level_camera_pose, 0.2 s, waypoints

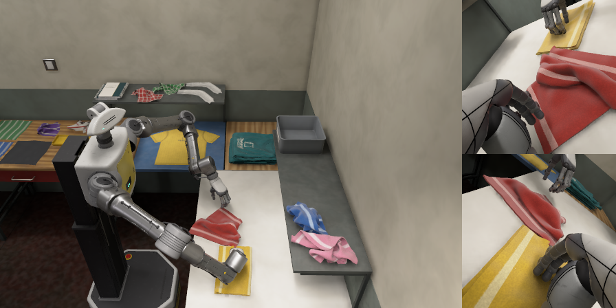R 16 1464 1032, 0 100 2, 6 -2 100, 54, tips 13 14 134, 25 85 135, 6 85 135, -11 85 131. L -70 1422 1425, -3 100 3, -72 -5 70, 61, tips 12 -13 134, 25 -90 136, 7 -90 135, -11 -90 131. Base. Camera 1485, 0 61 80, 100 0 0
R504866508500600502506498600054t500500500i500500500m500500500r500500500 L482856606497600503428495570061t500500500i500500500m500500500r500500500 B500500500

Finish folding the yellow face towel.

R504867509500600502506498600045t501505500i500495500m500495500r500495500 L483856606497600503428495570061
